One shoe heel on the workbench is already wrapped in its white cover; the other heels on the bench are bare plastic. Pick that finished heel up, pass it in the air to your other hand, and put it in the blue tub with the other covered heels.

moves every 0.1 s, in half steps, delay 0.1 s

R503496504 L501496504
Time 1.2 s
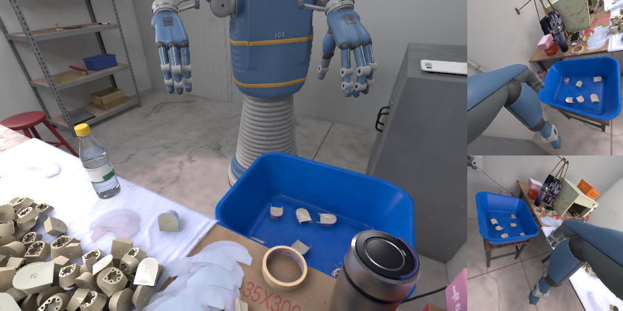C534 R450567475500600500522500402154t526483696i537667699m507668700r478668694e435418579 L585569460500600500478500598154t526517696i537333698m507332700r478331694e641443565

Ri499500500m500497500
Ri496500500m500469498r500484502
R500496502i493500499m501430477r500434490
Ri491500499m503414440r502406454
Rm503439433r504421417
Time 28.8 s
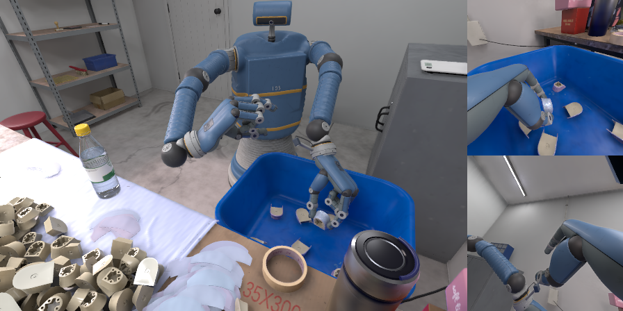C534 R521588428595524523526404490041t527529698i526621700m511570620r482564606e456578511 L571667394470589466432505574025t526461698i528391700m511428601r482431590e607575541

Lt500502500i500499500
Lt500503500i500497500
Lt500503500i499496500
Lt500505500i499493500m500501505r500502504
Lm500502511r500503509
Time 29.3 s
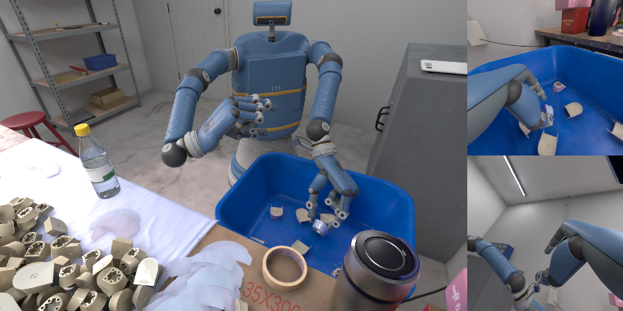C534 R521588428595523523526404490041t527529698i526621700m511570620r482564606e456578511 L571667394470589466432505574033t526466698i527386700m511429602r482432590e607575541

Lm500503512r500503512
Lm500500510r500502510
Lm500499507r500501507
L502488508m500500504r500500504
L502478508m500500503r500500503
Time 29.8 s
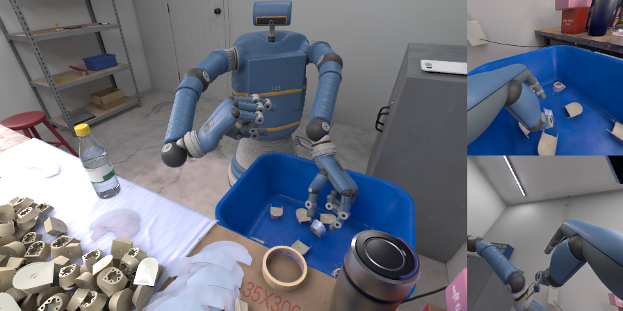C534 R521588428595524523526404490041t527529698i526621700m511570620r482564606e456578511 L571667394470589466432505574036t526468698i527382700m511430617r482435605e607575541

L500460508e488502502
L500442508m499499502
L498422513
L499404516
L502390522
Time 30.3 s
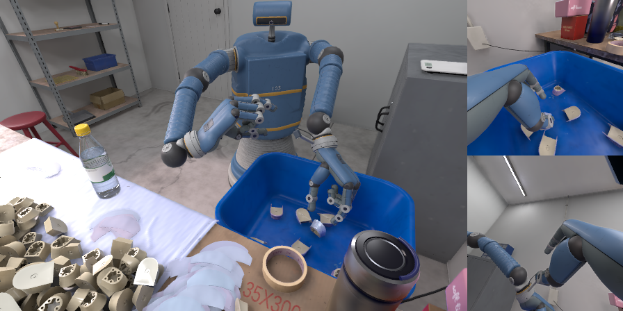C534 R521588428595523523526404490041t527529698i526621700m511570620r482564606e456578511 L571656394470589465432505573037t526468698i527382700m510430620r482435606e607565543

L499380527
L498376529
L498378529
L499390527
L501410524
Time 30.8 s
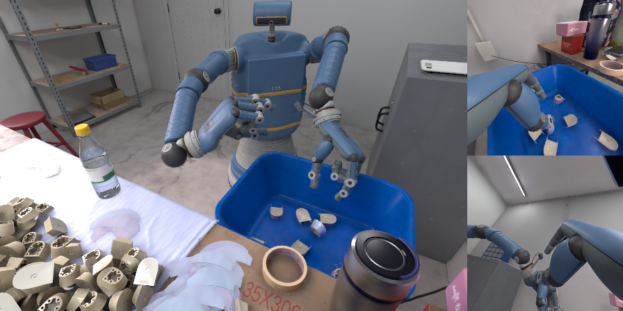C534 R521588428594523523526404490041t527529698i526621700m511570620r482564606e457578511 L571632399470589465432506573037t526468698i527382700m510430620r482435606e611546547

L500436518
hold
L499484506
hold
hold
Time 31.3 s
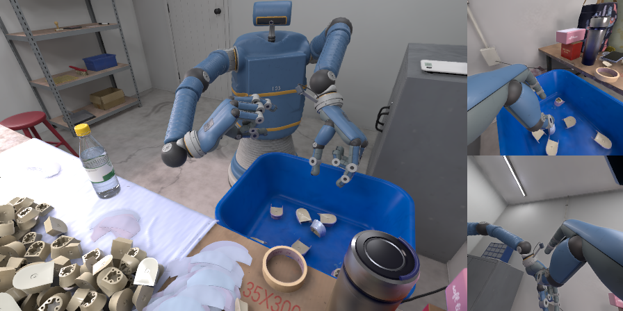C534 R521588428595523523526404490041t527529699i526621700m511570620r482564606e456578511 L570625401470589466432505574037t526468698i527382700m510430620r482435606e613541549

hold
hold
hold
hold
hold
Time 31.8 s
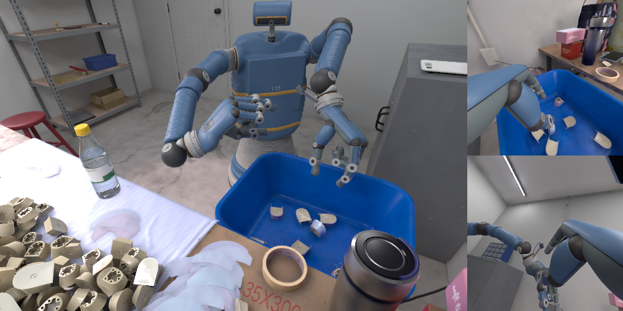C534 R521588428595524523526404490041t527529698i526621700m511570620r482564606e456578511 L570624401470589466433505574037t526468698i527382700m510430620r482435606e613541549

hold
hold
hold
hold
hold
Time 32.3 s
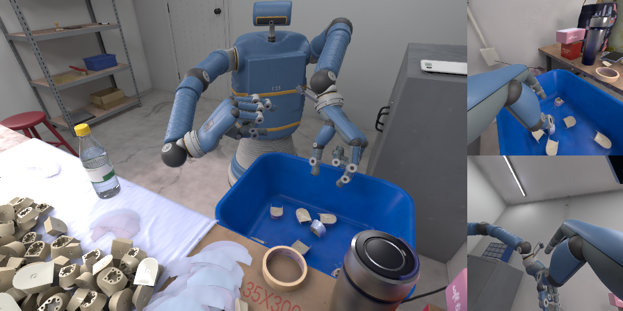C534 R521588428595524523526404490041t527529698i526621700m511570620r482564606e456578511 L570624401470589466433505574037t526468698i527382700m510430620r482435606e613541549

done
